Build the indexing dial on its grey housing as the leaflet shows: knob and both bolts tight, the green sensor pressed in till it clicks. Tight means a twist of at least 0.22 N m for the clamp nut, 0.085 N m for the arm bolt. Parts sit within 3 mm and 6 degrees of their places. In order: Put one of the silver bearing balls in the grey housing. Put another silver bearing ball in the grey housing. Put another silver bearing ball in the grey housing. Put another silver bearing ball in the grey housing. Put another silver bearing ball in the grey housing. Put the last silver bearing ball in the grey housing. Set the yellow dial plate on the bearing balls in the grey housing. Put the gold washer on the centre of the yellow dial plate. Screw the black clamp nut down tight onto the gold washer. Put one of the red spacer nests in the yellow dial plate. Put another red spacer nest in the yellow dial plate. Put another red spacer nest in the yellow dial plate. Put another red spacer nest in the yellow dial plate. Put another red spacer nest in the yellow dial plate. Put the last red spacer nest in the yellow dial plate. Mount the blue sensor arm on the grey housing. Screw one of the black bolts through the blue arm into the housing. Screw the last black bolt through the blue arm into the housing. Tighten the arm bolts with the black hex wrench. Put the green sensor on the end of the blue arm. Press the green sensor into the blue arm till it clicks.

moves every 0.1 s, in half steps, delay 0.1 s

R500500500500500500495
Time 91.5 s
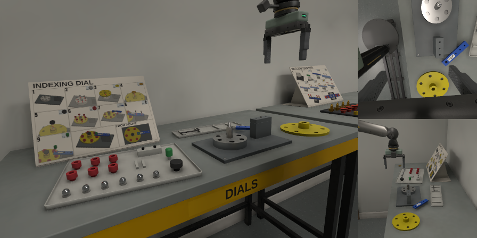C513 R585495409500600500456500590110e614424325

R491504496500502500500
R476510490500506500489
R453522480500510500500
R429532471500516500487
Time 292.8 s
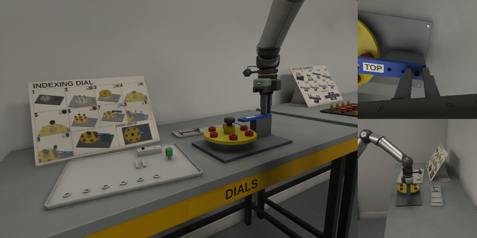C513 R582541433500600500564500577019e575446350

R500498500500398500500
R500498500500398500500
R500500500500398500500e528488504
R500500500500398500500
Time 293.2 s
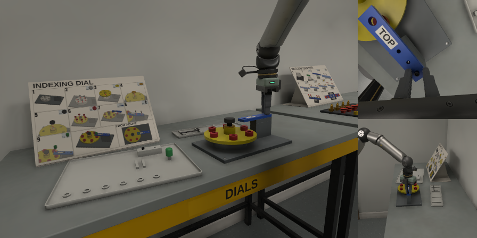C513 R583541433500600500501500600019e582442351

R500500500500398500500
R500498500500398500500
R500500500500398500500
R500500500500398500500
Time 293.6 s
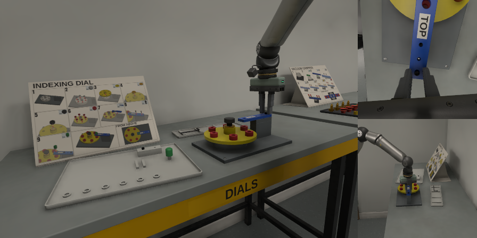C513 R583541433500600500430500571019e588440353

R502500499500420500500
R500500500500462500500
hold
hold
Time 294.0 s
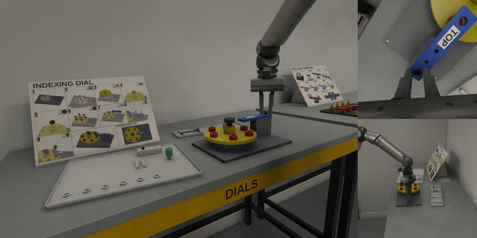C513 R583541433500600500406500533019e593439354

hold
R500500500500500500481
hold
hold
hold
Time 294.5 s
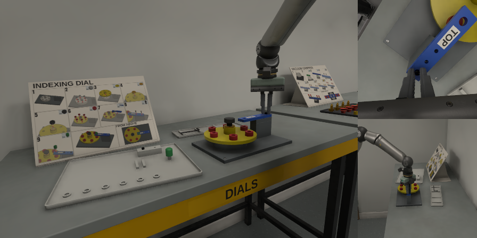C513 R583541433500600500406500533009e593439354

R500500500500524500500e487502498
R500500500500564500500
R500500500500592500500
R498500501500600500500
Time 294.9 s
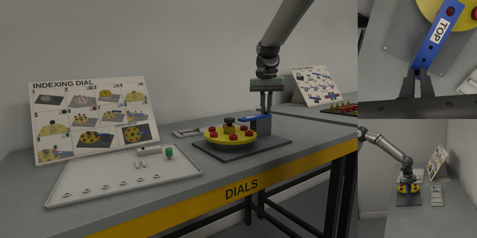C513 R583541433500600500427500568009e589439353

R498500501500600500500
R498500501500600500500e466512491
R498500501500600500500
R498500501502600499500
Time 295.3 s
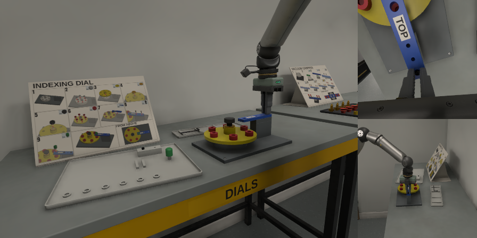C513 R583541432500600500485500599009e584441352

R499500502502602499500
R499500502500602500500e463520494
R499500502500600500500
R499500502502600499500
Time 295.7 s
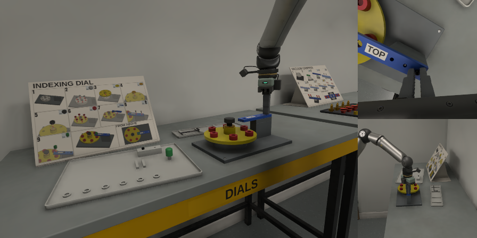C513 R583541432500600499566500575009e575446350

R499500504502600499500
R499500504500600500500e460528497
R499500504500602500500
R499500504502602499500
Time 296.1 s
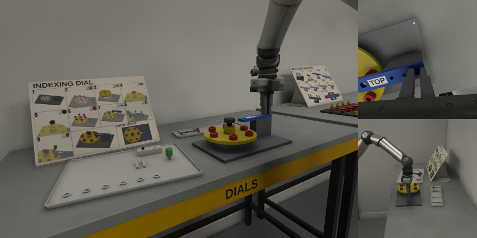C513 R583541432500600499600500508009e567451349

R499502504502600499500
R501502504502600499500e462534499
R501502504502602499500
R501502504501602498500
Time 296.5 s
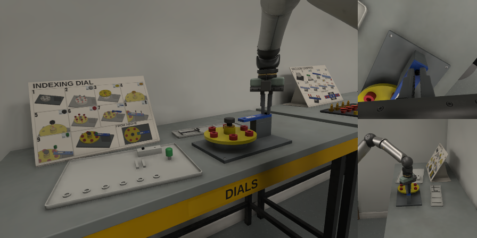C513 R582541432499600499583500444009e562456348

R501502504499602498500e467538501
R503502503500600500500
R503502503502600499500e471538502
R503502503501600498500
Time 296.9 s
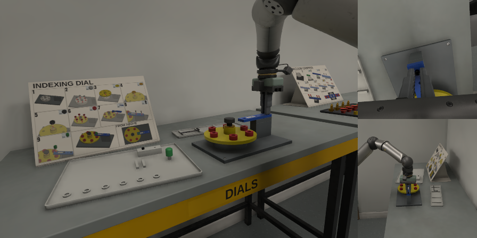C513 R582541432499600499521500402009e555463349

R502502501499602498500
R502502501500602500500e476540505
R502502501502578499500
R501502502501538498500
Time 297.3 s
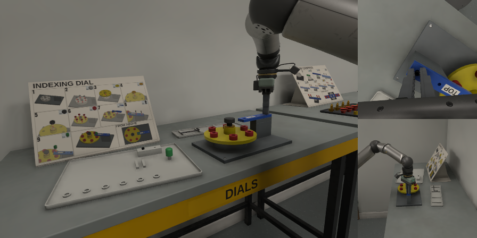C513 R582541432500600500445500417009e549473349

hold
hold
hold
R501502502500498500510
hold
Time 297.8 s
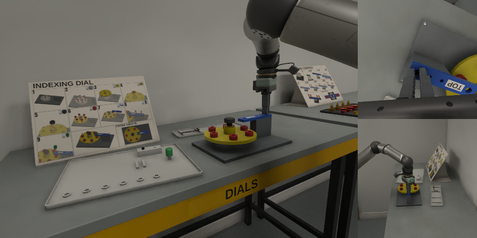C513 R582541432500600500440500420008e549473349

hold
hold
R502500499500500500500
hold
hold
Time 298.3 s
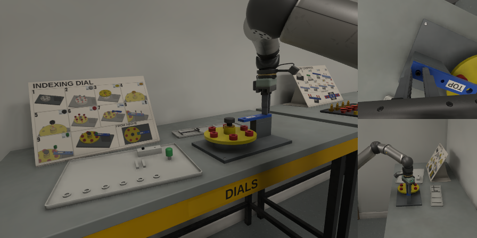C513 R583541433500600500441500419018e549473349

hold
R500492500
R496484499500496500500
R476476495500480500500
R450472487500460500500
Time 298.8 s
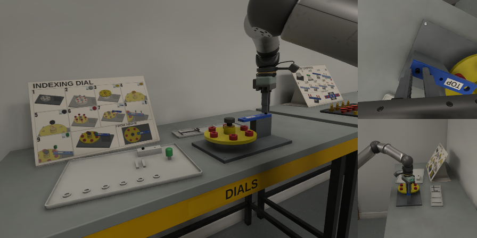C513 R582538432500600500443500418018e549472349

R417478480500434500500e493480456
R393486475500414500503e490482451
R381492472500404500500e492482452
R380494473500402500500e496482459
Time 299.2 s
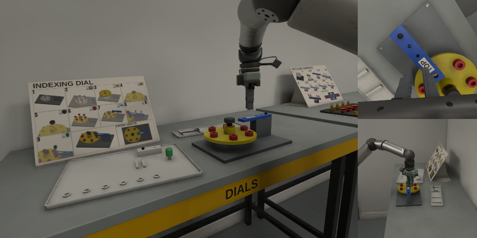C513 R562534428500600500495500400018e548468340

R380498473500402500500e497488468
R377500471498402501504e497494476
R379506471498402501500e495500483
R380510473501402502500e493506490
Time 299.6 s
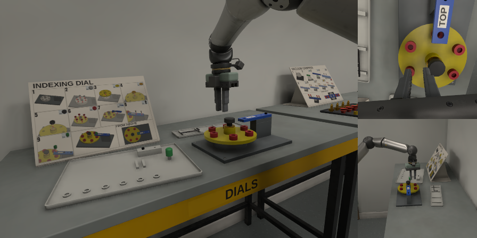C513 R532534420501600500571499430022e547465332

R380516473501402502500e491512498
R380520473500402500500e489520505
R382524474500404500500e487526512
R382528474501404502500e485534519
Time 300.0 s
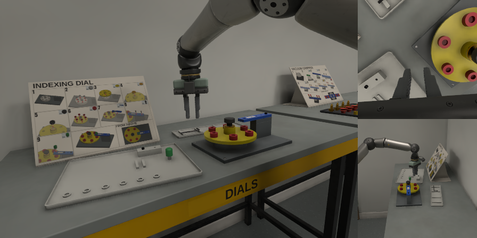C513 R509538414501600500599499489022e545468331

R384532473501404502500e481544526
R384532473498406501503e482556532
R393532475498412501500e485562542
R405532480501422502500e488566545
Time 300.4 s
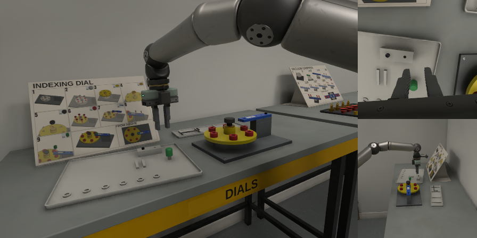C513 R481545407501600500577499564025e540482340

R427524484501440502500
R451516489500460500500
R476506497499480502500
hold
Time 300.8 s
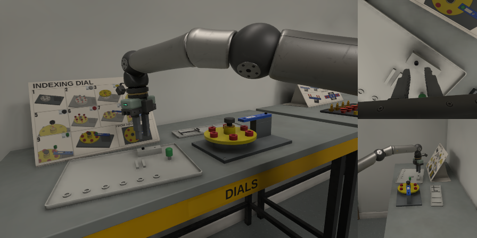C513 R469549404500600500552500586025e539492347

R500500500
hold
hold
hold
R500520500
